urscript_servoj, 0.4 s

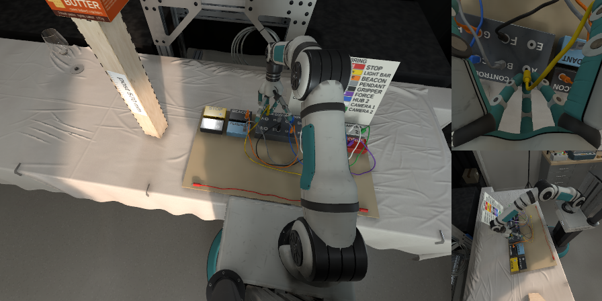R joints -10 59 67 0 75 -38, 637 105 119, -34 -7 -94, 61 74 -28, 83, tips 0 -118 127, 112 -37 129, 10 8 149, -10 14 146, -11 -4 149. Torso joints 662. Base. Camera 7 198 869, 46 8 -88, 17 -99 0
servoj([-0.1827, 1.0216, 1.1723, -0.0086, 1.3048, -0.6577])
rq_move(121)
set_thumb([0.000, -0.118, 0.127])
set_index([0.112, -0.037, 0.129])
set_middle([0.010, 0.008, 0.149])
set_ring([-0.010, 0.014, 0.146])
set_little([-0.011, -0.004, 0.149])
set_torso([0.662])
set_base([0.000, 0.000, 0.0000])

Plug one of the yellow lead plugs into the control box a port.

servoj([-0.1690, 0.9126, 1.3765, 0.0207, 1.0641, -0.4717])
rq_move(145)
set_middle([-0.001, 0.000, 0.142])
set_little([0.001, 0.002, 0.142])
set_base([0.000, 0.000, -0.0002])
